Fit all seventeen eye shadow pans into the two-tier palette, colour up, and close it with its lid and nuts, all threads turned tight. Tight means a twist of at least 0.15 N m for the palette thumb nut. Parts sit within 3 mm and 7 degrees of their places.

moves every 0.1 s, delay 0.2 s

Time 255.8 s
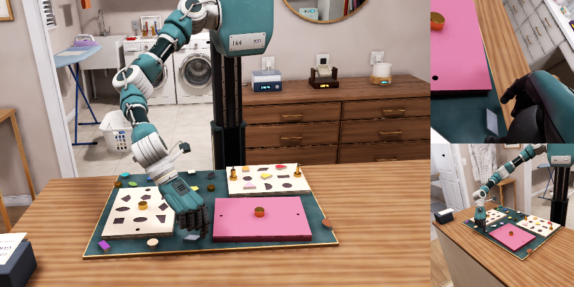C523 R482643451499600500578501437034t515513624i515580625m506544574r490540566l479539560e439573539

R499509501500501500500
R500511501i500495500
R501511501t500504500i500495500
R501508501t500504500i500495500
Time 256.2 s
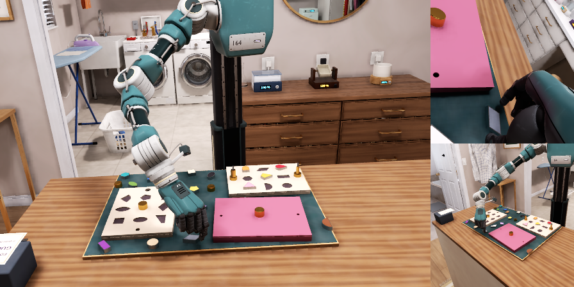C523 R481645451499600500577501436028t515517625i515576625m506544574r490540566l479539560e440574539

R500504501t500504500i500495500
R500501501t500504500i500495500
R501501501t500505500i500495500
Rt500505500i500495500
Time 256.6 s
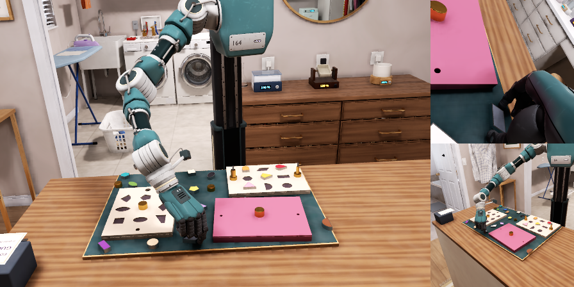C523 R481648451499600500577501436021t515521625i515571625m506544574r490540566l479539560e442575539

Rt500505500i500495500
Rt500505500i500495500
Rt500503499i500497499
Rt501507498i501493498m500500497r500500498l500501498
Rt500509497i501492497r500500497l501500497
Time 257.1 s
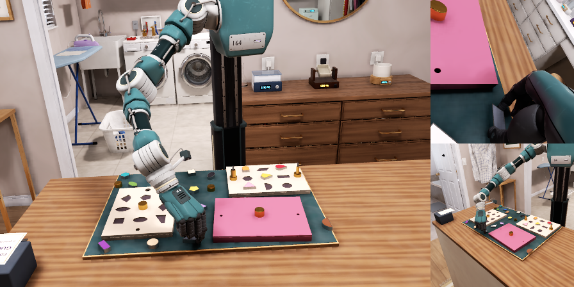C523 R482648451499600500577501436014t515526625i515566626m506544574r490540566l479539560e442576539

Rt500510498i501491498m500500497
Rm500500497r500500497l501500497
R501499501t501509498m500500497r500500497
R501496501m500500497l500500498
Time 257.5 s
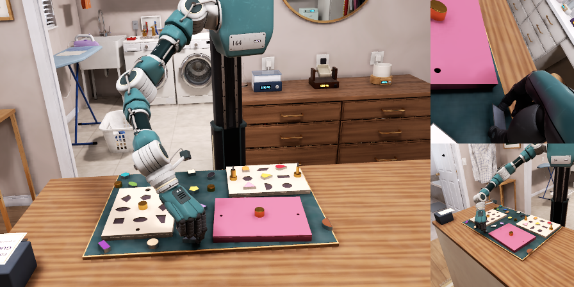C523 R482648451499600500577501436013t515527624i515565625m506544571r490540563l479539557e442576539

R502485503m500500497r500500497l500500498
R505475508499499500500
R515475523499498500500m500500497r500501497l500501498
R527483540500497500500
